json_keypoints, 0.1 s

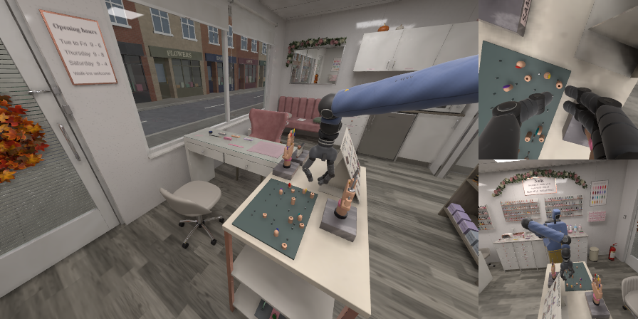R 868 -103 965, -1 0 -100, 2 -100 0, 20, tips 0 -22 177, 15 21 178, -15 20 178. Camera 144 27 1412, 83 30 -47, 34 -94 0
{"arm": {"points": [868.2, -103.4, 1085.2, 867.2, -83.0, 965.3, 867.9, -123.0, 965.2], "thumb": [0.0, -22.0, 176.9], "index": [15.2, 20.6, 178.2], "middle": [-15.2, 20.3, 178.0]}}

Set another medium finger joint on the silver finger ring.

{"arm": {"points": [866.5, -103.3, 1051.1, 866.6, -82.4, 931.2, 867.3, -122.3, 930.9], "thumb": [0.0, -22.1, 176.8], "index": [15.2, 20.7, 178.1], "middle": [-15.2, 20.5, 178.0]}}
